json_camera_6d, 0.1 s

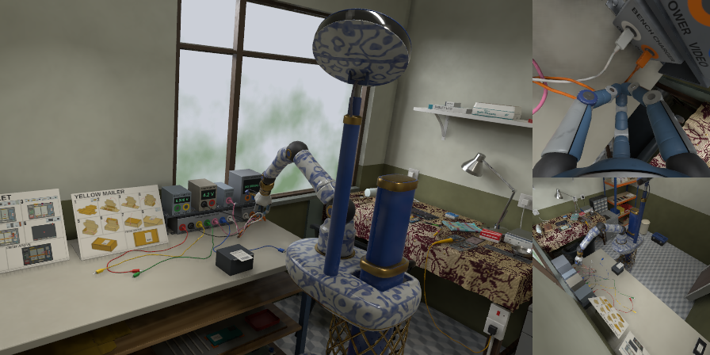R -36 198 2140, -19 80 57, 70 -30 65, 0, tips 0 -6 147, 6 2 148, -6 4 148. Base. Camera 818, 9 -96 -26
{"arm": {"position": [-0.036, 0.198, 2.140], "rotation": [-0.690, -0.524, 0.499, 0.698, -0.298, 0.651], "gripper": 0.000, "thumb": [0.000, -0.006, 0.147], "index": [0.006, 0.002, 0.148], "middle": [-0.006, 0.004, 0.148]}, "base": [0.000, 0.000, 0.000]}

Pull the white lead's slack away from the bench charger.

{"arm": {"position": [-0.029, 0.198, 2.140], "rotation": [-0.682, -0.532, 0.502, 0.705, -0.296, 0.645], "gripper": 0.007, "thumb": [0.000, 0.006, 0.140], "index": [-0.012, -0.007, 0.136], "middle": [0.012, -0.007, 0.136]}, "base": [0.000, 0.000, 0.000]}
